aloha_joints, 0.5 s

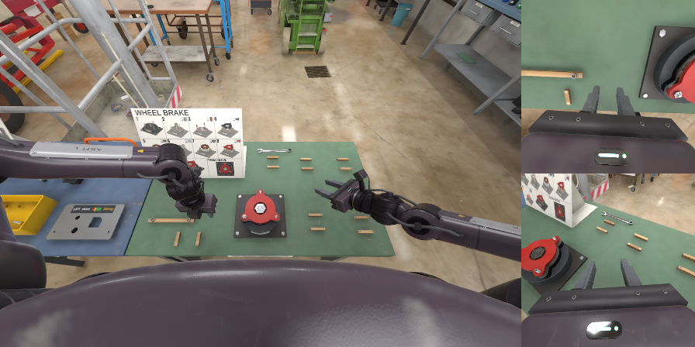R joints 75 87 -124 123 7 -6 -117, 433 -227 137, 64 50 -59, 61 -79 0, 46. L joints 91 50 -121 121 -63 -14 -25, 347 195 93, 0 0 -100, -4 -100 0, 31. Torso joints 889. Base. Head 0 57. Camera 125 -1 707, 54 0 -84, 0 -100 0
[1.595, 0.871, -2.116, 2.117, -1.098, -0.247, -0.435, 0.28, 1.303, 1.517, -2.173, 2.151, 0.126, -0.105, -2.047, 0.42, 0.889, 0.000, 0.000, 0.000, -0.001, 0.999]

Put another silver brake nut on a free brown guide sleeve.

[1.534, 1.059, -2.075, 2.095, -1.100, -0.280, 0.370, 0.28, 1.306, 1.519, -2.171, 2.154, 0.122, -0.105, -2.046, 0.42, 0.888, 0.000, 0.000, 0.000, -0.001, 0.999]
